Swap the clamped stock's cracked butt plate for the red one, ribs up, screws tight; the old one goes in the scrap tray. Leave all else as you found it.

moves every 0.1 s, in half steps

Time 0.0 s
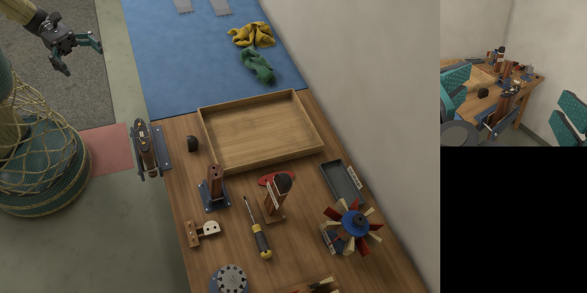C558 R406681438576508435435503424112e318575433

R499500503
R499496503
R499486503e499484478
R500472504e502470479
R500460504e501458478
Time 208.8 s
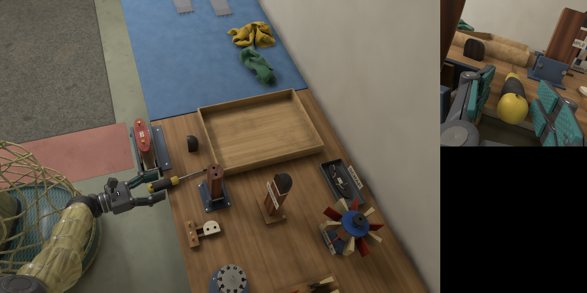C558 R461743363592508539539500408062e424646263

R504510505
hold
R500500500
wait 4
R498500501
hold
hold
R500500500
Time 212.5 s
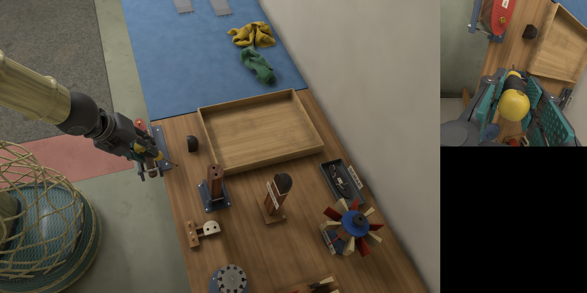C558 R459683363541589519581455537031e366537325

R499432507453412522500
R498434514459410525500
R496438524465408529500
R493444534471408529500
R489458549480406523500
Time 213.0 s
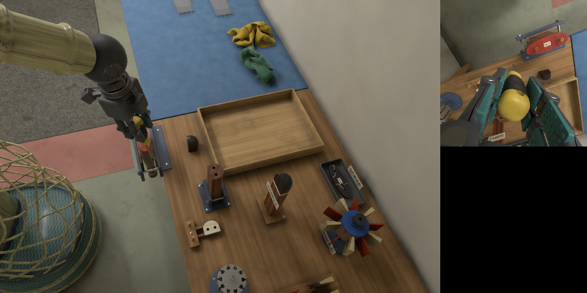C558 R457665368508600504526494596031e369540311

R486474561488402517500e558538463
R483492569494400507500e559540466
R483506569499404503500e554538473
R487516554501426502500
R492518535503452501500
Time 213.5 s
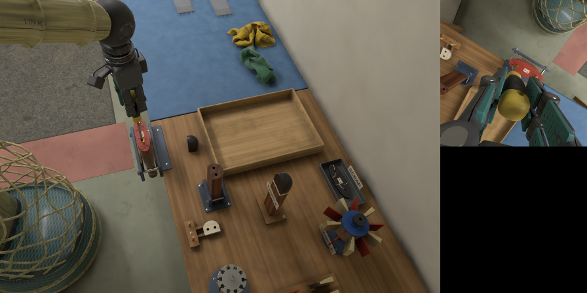C558 R453663384500600499444501583031e383549305

R496512515502476499500
hold
hold
hold
R499500503501458502500
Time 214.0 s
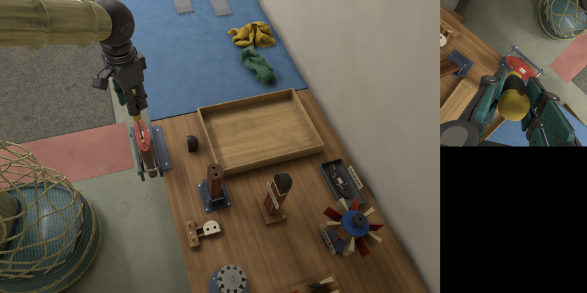C558 R452665386500600500436500577031e385550304

R499502503501414502500
R500504500500398500500e543552441
R500502500500398500500
R497500503501398502500
R497500503501398502500e539552456
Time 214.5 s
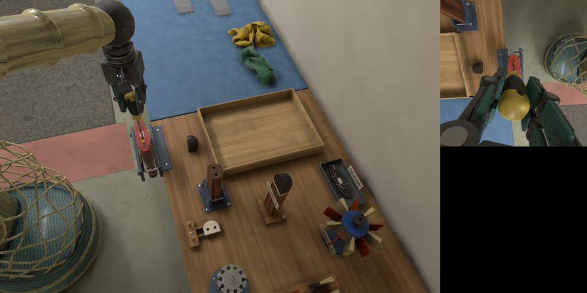C558 R452665386500600500400500497031e395563290

R496504502500398500500
R498504501500398500500e534552463
R496502502500398500500
R497502503501398502500
R499502503501400502500e530550473
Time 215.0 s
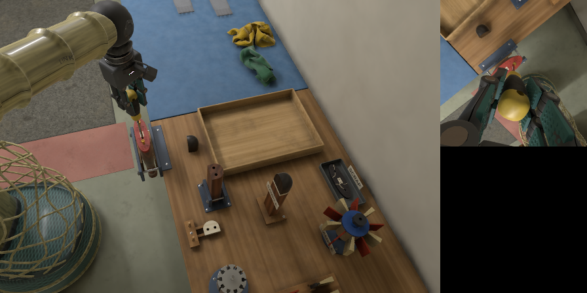C558 R451666386500600500446500416031e404576281

R498502501500398500500
R498502501500398500500e524548480
R498500501500406500500
R501500502500442500500
R500498500500480500500
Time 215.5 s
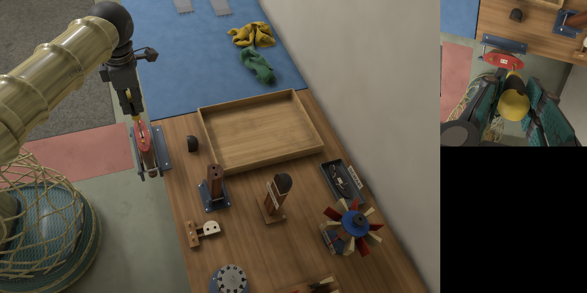C558 R451667386500600500525500403031e410587276

hold
R498498501500500500500
hold
R499500498
R499502494
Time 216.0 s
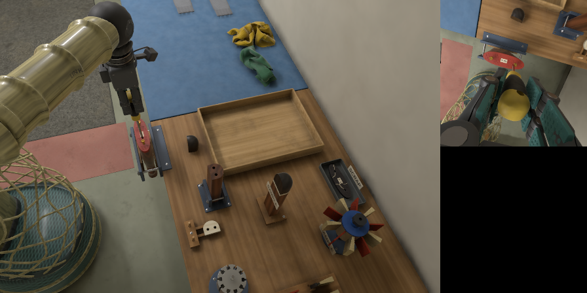C558 R451667386500600500526500404031e410587276

R498504495
R498508496
R500510500
R499500503
hold
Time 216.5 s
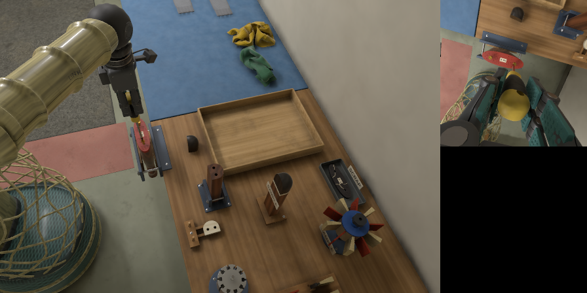C558 R451667386500600500526500404031e409587275

R500500500
hold
hold
hold
R502498499498498501500
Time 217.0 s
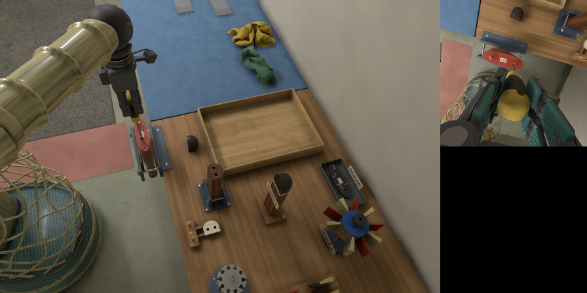C558 R451667385500600500527500404031e409587275

R504500498
R504506498
R502512499500508500500
R500510500499546498500
R500510500497586499500e484466518
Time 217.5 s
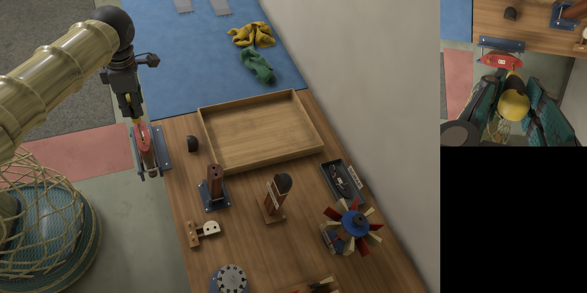C558 R451668385500600500504500400031e409585276

R501510502497604499500e482460524
R500510500497608499500e478454528
R500510500497610499500e476450533
R500510500497612499500e471446537
R500510500497614499500e470444545
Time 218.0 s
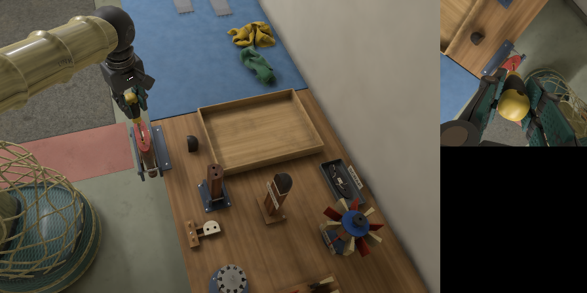C558 R452668385499600501417500445031e402573282

R500512500496614500500e468444550
R500512500496616500500e466442555
R500512500496618500500e462442561
R500512500496620500500e461442568
R499512498496620500500e457444575
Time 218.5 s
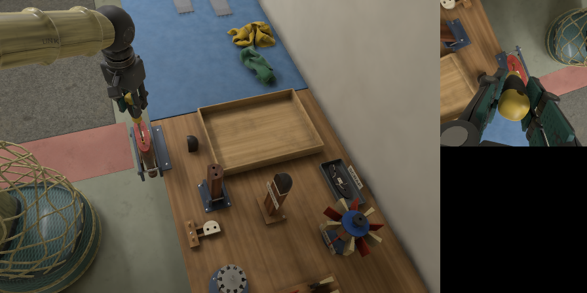C558 R452668386500600501413500549031e392558295

R499512498496620500500e456446582
R499512498496620500500
R499512498497620499500
R500512500497620499500
R500512500496620500500e453464605
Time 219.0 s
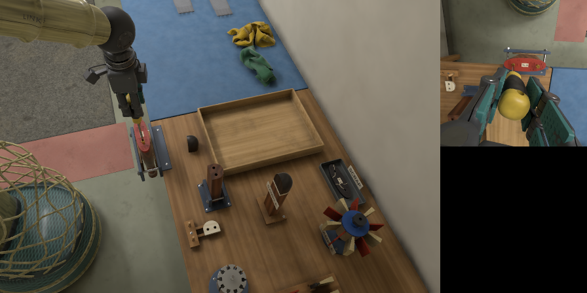C558 R452668386500600501495499600031e378544317

R500512500496620500500e454472607
R499512498496620500500e450478613
R497512499496620500500e450484617
R497512499496620500500e454492620
R500512500494620501500e455500624
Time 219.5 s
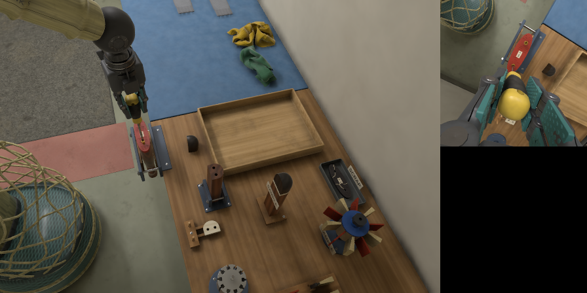C558 R452668386500600501593499538031e365538343

R500512500496598500500e465508602
R499512498496552500500
hold
hold
hold
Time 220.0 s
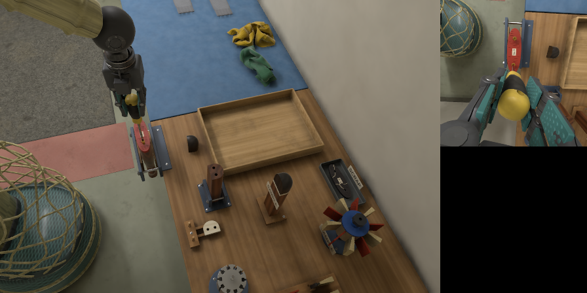C558 R452668386500600500600500505031e360539355

R498498501e506498489
R498488501498492501500e510494465
R500488500499450503500e526496431
R499494498501406502500e540500405
R500498500501386502500
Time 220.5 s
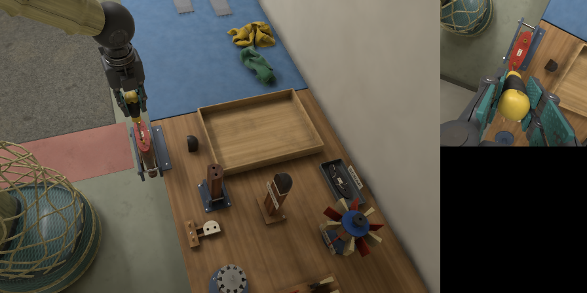C558 R452667386500600499586500551031e365538342

R500500500501382502500
R499500503502382504500e555524394
R498500501502382504500
R501500497501384502500e554536403
R500500500501386502500
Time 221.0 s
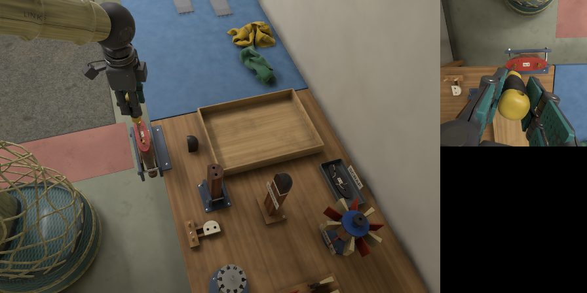C558 R452667385500600499492501600031e379545315

R499500503501396502500
R499502503501406502500e541540435
R498500501501406502500e531536448
R500500500501396502500
R498500501501386502500
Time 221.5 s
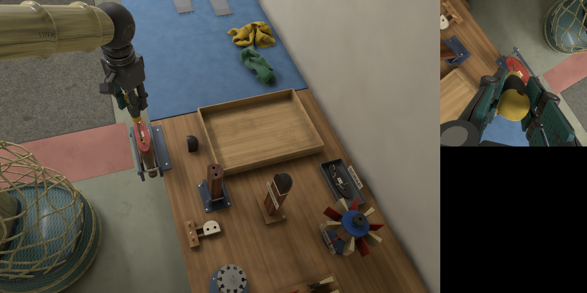C558 R452667385500600499413500550031e389555298

R498502501501382502500e545556440
R500502500501384502500
R500500500501386502500e541558450
R499500503501386502500
R499500503501388502500e535556462
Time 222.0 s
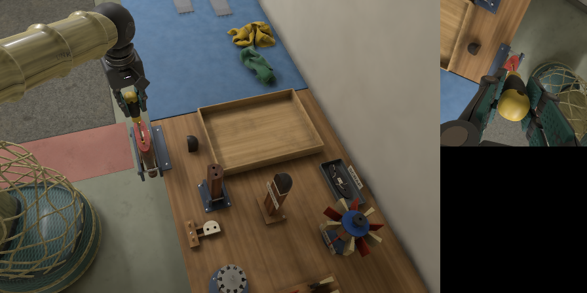C558 R452667385499600499416499446031e401571284

R498500501501388502500
R500500500501390502500e528552470
R498500501501392502500
R499500503501392502500e525550478
R499500503500394500500
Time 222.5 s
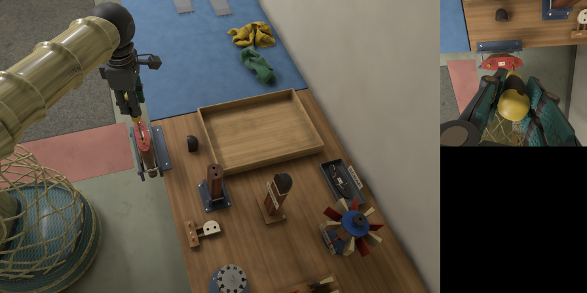C558 R452667385499600499504499400031e408585277

R500502500500426500500
R500500500500468500500
hold
hold
R498502501
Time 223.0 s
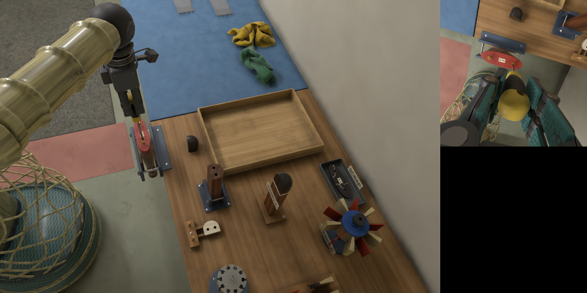C558 R452667385500600499527499404031e410588275

R496506502e505508498
R496510502
R500514500500508500500
R500512500500544500500
R498510501500586500500e486470513
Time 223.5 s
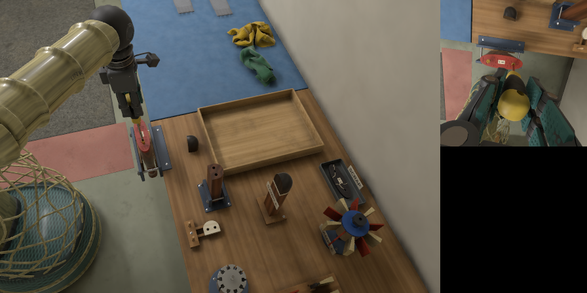C558 R451668385500600499505499400031e410587276

R501510502500606500500e482462519
R501512502500608500500e480458524
R501512502500610500500e478454528
R500512500499612498500e473450532
R500512500499614498500e473450537
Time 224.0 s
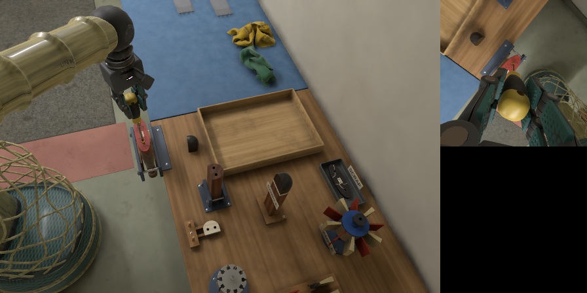C558 R451668386500600500417500445031e404575282

R502512499497614499500e471448542
R502512499498616501500e468444550
R502512499498618501500e464442556
R499512498496620500500e461442564
R499512498496620500500e460444571
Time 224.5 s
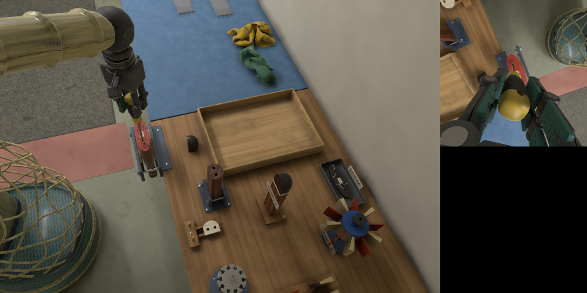C558 R452669386500600501413500549031e394560293

R499512498496620502500e458444576
R499512498498622501500e457448584
R499512498498622501500e455452589
R500512500496620502500e454456596
R498512501496620502500e454462600
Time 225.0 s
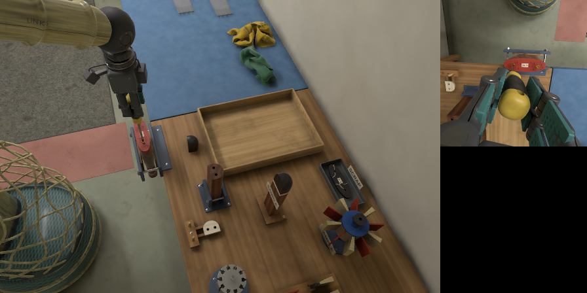C558 R452669386500600501506499600031e381546314

R498514501496620500500e452468606
R499514498496620500500e453474609
R499514498497620499500e454480611
R501514497496622500500e454488616
R501514497496622500500e455496622
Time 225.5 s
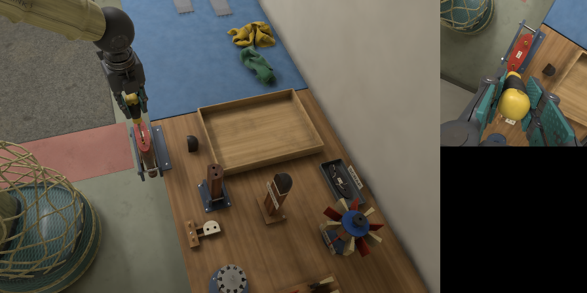C558 R452669386500600501593499537031e367539339

R499512498496598502500
R499512498496550502500
hold
hold
hold
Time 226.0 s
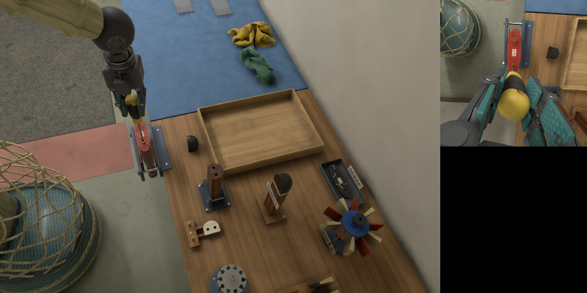C558 R452669386501600501600499505031e362539351

R499500498e507500490
R498488501496494502500e511498466
R499486498499452503500e527500433
R499494498501406502500e541504407
R500500500501386502500
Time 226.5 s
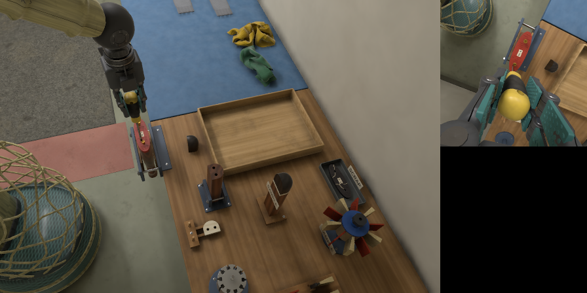C558 R452667386500600499586501550031e367539338

R501500502501382502500
R499500503501382502500e554528396
R498500501501382502500
R499500498502382504500
R500500500501384502500e552546412
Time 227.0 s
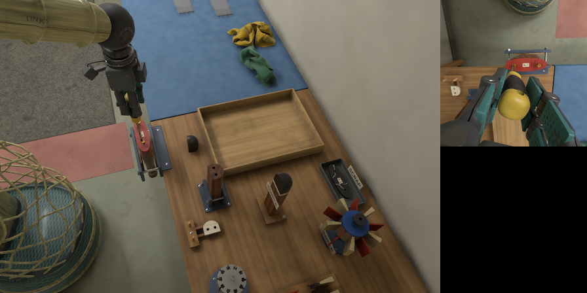C558 R452667386499600499492501600031e381546312

R499500503501396502500
R498500501501408502500e532534450
R498500501501408502500
R498502501501396502500
R500502500501386502500
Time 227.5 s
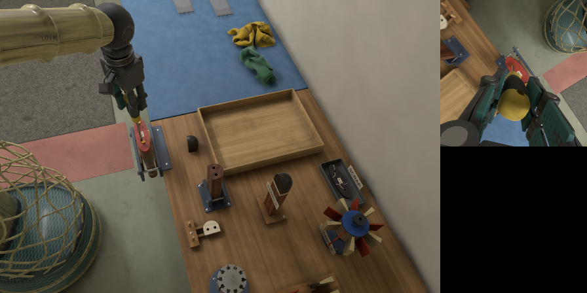C558 R451667386499600499414500550031e391557296

R500502500501382502500e544558442
R498500501501382502500
R498500501501386502500e538558454
R499500503500388500500
R500500500501388502500e532556464
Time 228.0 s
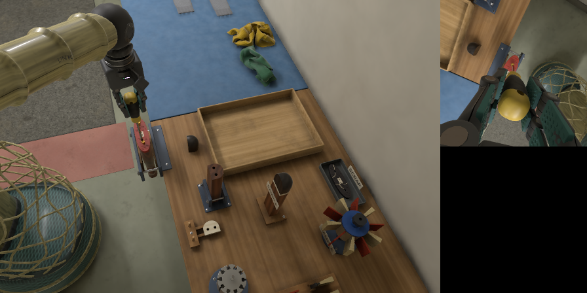C558 R451667385500600499416499446031e402573283

R498500501501388502500
R500500500501390502500e529552471
R499500503501390502500
R499500503501392502500e526550479
R498500501500394500500
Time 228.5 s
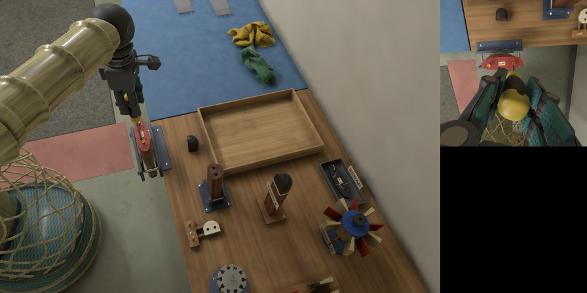C558 R451667385500600499503499400031e410587276

R500500500500426500500
R500500500500468500500
hold
hold
R501502502
R503504503
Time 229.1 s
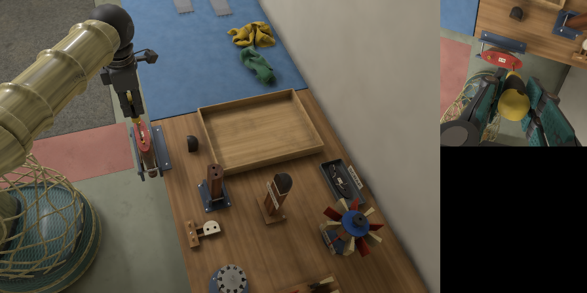C558 R451668385500600499527499404031e411590275

R503510503
R501514502500508500500e506510499
R498510501500544500500e497494503
R498510501502586499500e487472510
R498512501502604499500e481460515
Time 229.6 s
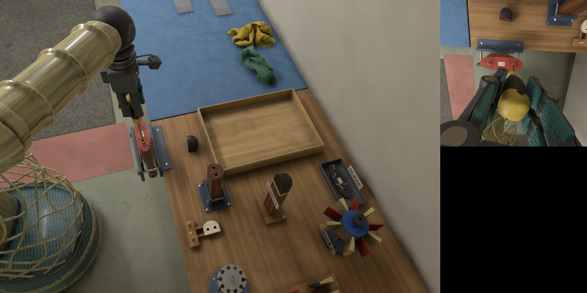C558 R452669385500600499494499400031e410588276

R498512501500608500500e479458521
R499512503500610500500e478458523
R500512500500610500500e477456526
R500512500500610500500e476452529
R500512500500612500500e472450535
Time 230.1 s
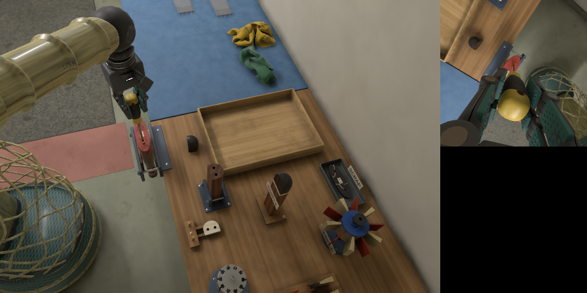C558 R452669386500600500412500452031e404575282

R498512501499614498500e469446543
R498512501497614499500e469446547
R500512500497614499500e468446554
R499512498498618501500e462444561
R499512498498620501500e459444569
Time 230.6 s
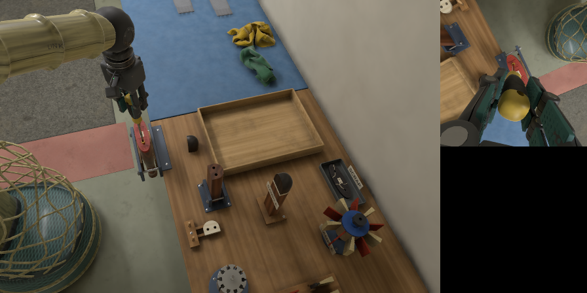C558 R452669386500600501416500555031e394560294

R497512499496620502500e458446576
R497514499496620502500e457448584
R497514499498620501500e455452589
R497514499498620501500e455458593
R497514499498622501500e453464599
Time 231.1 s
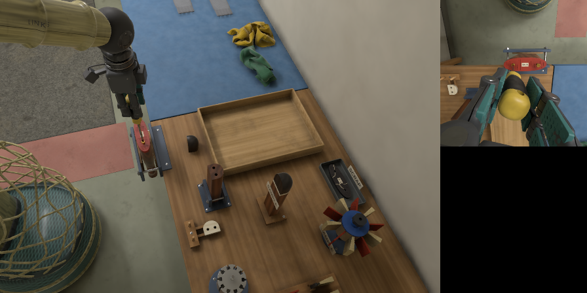C558 R452669386501600501512499599031e380546314

R498514501496622502500e453468605
R500514500496620502500e456474610
R499514498496620502500e455482613
R499514498496620500500e454490616
R499514498496606500500
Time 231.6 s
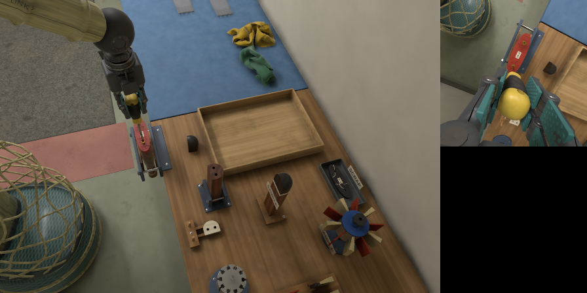C558 R452669386501600501595499532031e367539340

R499512498496562502500
hold
hold
hold
R499500498
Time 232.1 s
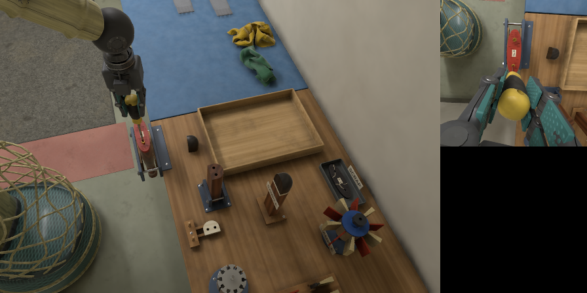C558 R452669386501600501600499505031e363539347

R497490499496494502500
R497488499497452503500
R500492500499406503500e539504416
R501498497501386502500e551512395
R502500499503382501500
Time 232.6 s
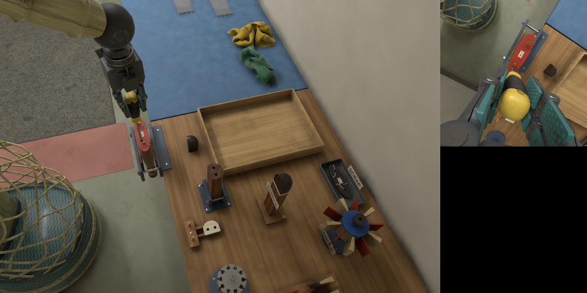C558 R451668386500600499580501560030e369540333

R499500503501382502500
R499500503501382502500e555534404
R501500502501382502500
R501502497501382502500e555546409
R498502501501382502500
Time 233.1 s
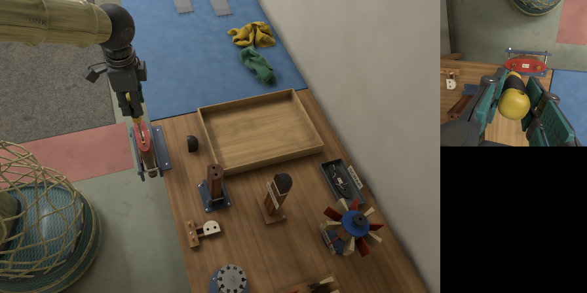C558 R452668386500600499481501598030e384549308

R499500503501382502500e551556424
R499500503501382502500
R500500500501382502500e545560435
R500500500501384502500
R500500500501388502500e541558450
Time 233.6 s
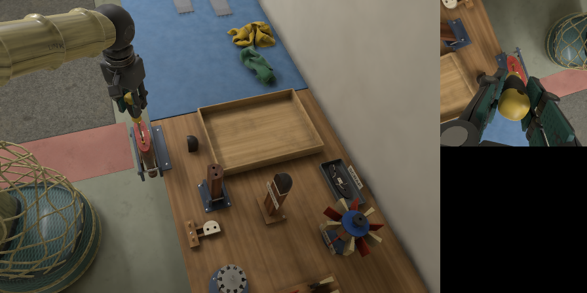C558 R452668385500600499403500526030e396564290

R499500503501388502500
R498502501501388502500e535556462
R500502500501390502500
R500500500500392500500e531552471
R499500503500392500500
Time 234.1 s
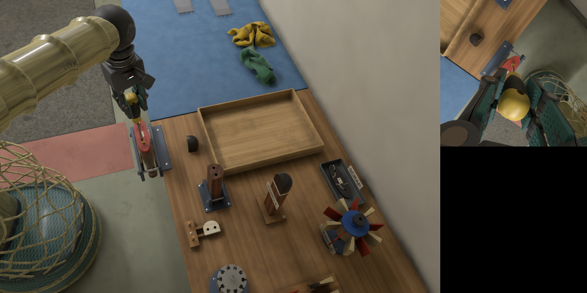C558 R452668385500600499429499429030e406579279

R499500503501392502500e525550478
R498500501501392502500
R500500500501392502500e522546481
R500500500500406500500
R499500503500446500500
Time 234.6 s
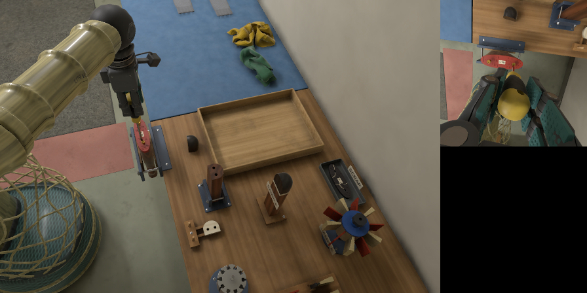C558 R452668385500600500520500402030e412591274

hold
hold
hold
R502502499
R503506501
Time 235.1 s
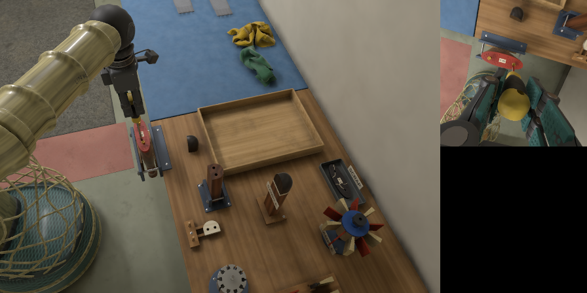C558 R452668386500600499527500404030e412591274

R503512501e506512499
R501514502500506500500
R498510501500544500500
R498512501500586500500e488472512
R498512501500606500500e485466516
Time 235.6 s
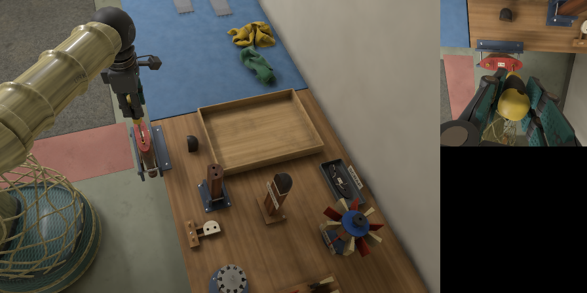C558 R452669386500600499505499400031e411589276

R498512501500608500500e482462519
R500512500503608501500e479458521
R500512500502610499500e478456523
R501512502500610500500e478456528
R501512502500612500500e474452534
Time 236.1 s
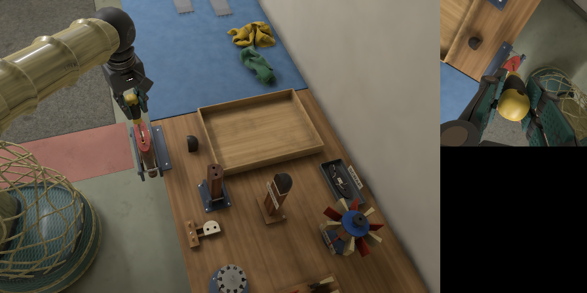C558 R452669386500600499412499452031e405576282

R500512500499614498500e471448537
R498512501499614498500e468448541
R500512500499616498500e465446549
R499514498497618499500e464444556
R499514498498620501500e461442564
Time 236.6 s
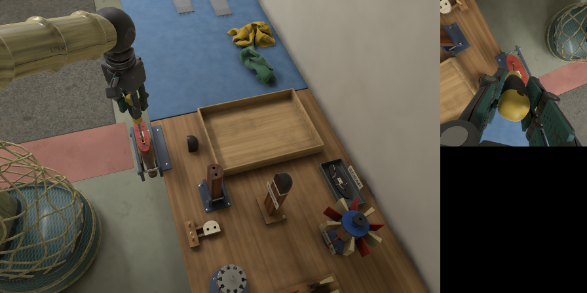C558 R452669386500600500416500555031e395562293

R497514499498620501500e458444572
R497514499498620501500e457448579
R497514499496620502500e458452585
R497514499497620503500e457456590
R497514499498620501500e454460596
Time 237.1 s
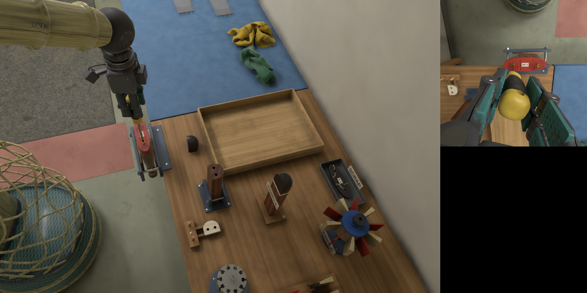C558 R452670386501600500502500600031e382547312

R499514498498620501500e454466600
R499514498498620501500e453474605
R500514500496622502500e454480611
R499514498496622500500e456486615
R499514498496606500500
